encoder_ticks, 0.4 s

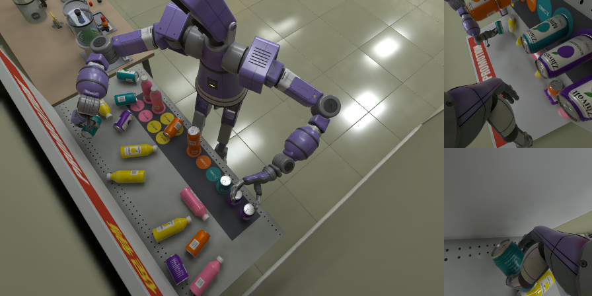R joints 74 60 -65 92 49 -105 91, 457 -413 119, -20 7 -98, 33 -94 -13, 51, tips 16 13 124, 21 79 125, 4 78 125, -12 75 121. L joints -11 80 0 109 29 14 -41, 494 357 192, 98 14 -15, -14 99 -3, 77, tips 15 -1 124, 21 -93 125, 4 -93 125, -12 -93 122. Torso joints 529. Base. Camera 785 315 1214, -41 -12 -90, -42 91 7
2895,2727,1313,3095,2605,849,3087,51,16,13,124,21,79,125,4,78,125,-12,75,121,1928,2956,2050,3289,2379,2206,1584,77,15,-1,124,21,-93,125,4,-93,125,-12,-93,122,529,0,0,2048

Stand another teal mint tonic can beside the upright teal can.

2823,2815,1371,3315,2616,971,3212,37,17,43,118,21,62,122,4,69,123,-13,72,121,1928,2956,2049,3289,2379,2206,1584,77,15,-1,124,21,-93,125,4,-93,125,-12,-93,122,529,0,0,2048
